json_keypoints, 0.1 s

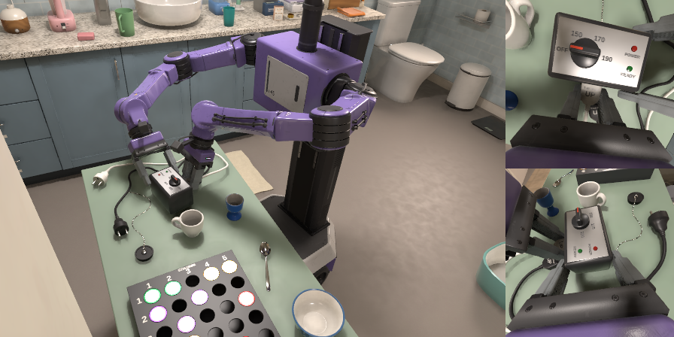R 604 14 51, -2 75 -67, 100 2 0, 80. L 541 69 36, 31 1 -95, 3 -100 0, 33. Base. Camera 925 791 742, -51 -59 -62, -79 61 6
{"right": {"points": [605.8, -75.5, 131.1, 554.0, 12.7, 51.1, 653.5, 15.2, 51.3]}, "left": {"points": [503.6, 67.2, 149.9, 542.0, 42.3, 35.9, 540.5, 95.3, 36.1]}, "base": [0.0, 0.0, 0.000]}

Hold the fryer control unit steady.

{"right": {"points": [605.1, -75.7, 131.0, 558.9, 12.9, 50.8, 648.5, 14.6, 51.1]}, "left": {"points": [500.8, 66.9, 150.1, 539.2, 58.6, 36.3, 538.6, 78.6, 36.4]}, "base": [0.0, 0.0, 0.001]}
